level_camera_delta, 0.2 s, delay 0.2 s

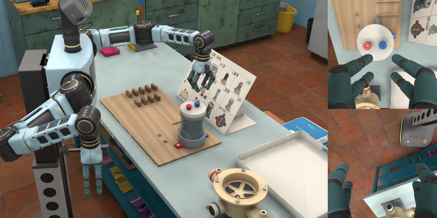R -223 930 1062, 0 100 0, -10 0 100, 112, tips 19 -66 131, 19 66 131, -19 66 131, -19 -66 131. L 163 932 1662, -1 100 0, 88 1 47, 32, tips 19 24 131, 19 -24 131, -19 -24 131, -19 24 131. Base. Camera 1248, 0 53 85, 100 0 0

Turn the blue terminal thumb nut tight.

done
